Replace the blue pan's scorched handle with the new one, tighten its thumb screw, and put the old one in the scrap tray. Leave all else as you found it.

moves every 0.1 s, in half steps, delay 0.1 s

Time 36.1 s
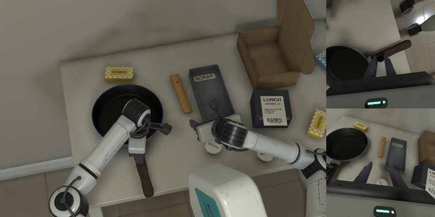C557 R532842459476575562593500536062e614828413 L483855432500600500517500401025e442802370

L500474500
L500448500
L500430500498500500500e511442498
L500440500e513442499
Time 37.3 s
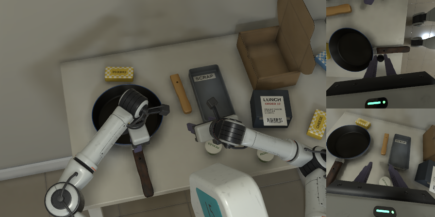C557 R526844451474584548593508537062e609824415 L475838437496598520534520408025e436790364

R430512410448494504500e447460515 L422472556561500510500
R429508424467492503500e441474509 L431472552557500509500
R424506439488490497500e439472507 L439474543552500508500
R418508457504502491500e415462503 L456480529536500506500
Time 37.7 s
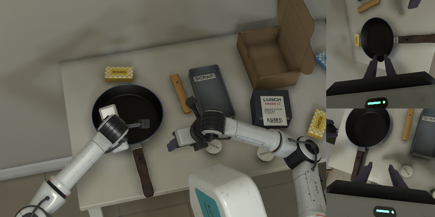C557 R510846435472593524591518538062e596816417 L460832448490580559531559425025e421793351

R415512466511518488500e402458496 L476488517519500504500
R421514468522520493500e408460489 L490496508508500502500
R432512464536512496500e420472484
R445510461543506500500e432476482
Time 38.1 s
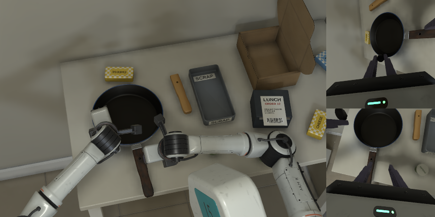C557 R493849427482589542595506529062e576808415 L457831451489574566530566431025e419794348

R458508462544504504500e441468480 L500500500500500500500e502504502
R473504473534504504500e458468484 L500500500e500498500
R485500484520502503500e472472487
hold
